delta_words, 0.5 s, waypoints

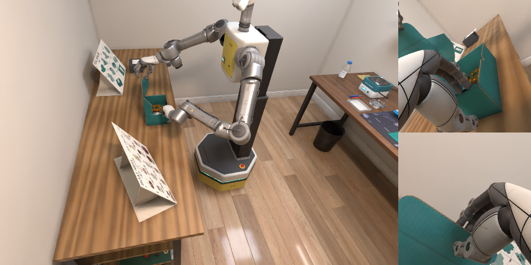R -310 725 1239, -41 91 -9, -88 -42 -21, 23, tips 15 30 134, 25 68 136, 6 69 136, -11 44 71. L -149 940 1116, -26 90 34, 43 42 -80, 46, tips 14 -20 134, 26 -82 136, 7 -83 135, -11 -43 72. Base. Camera 1022, 4 69 72, 100 -6 0

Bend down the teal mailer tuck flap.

R right 0 close 17t501507501i500489500m501489500r500500500 L down 4 tipnear 1 close 1t500499500i500500500m499502500r500500499 B500499500
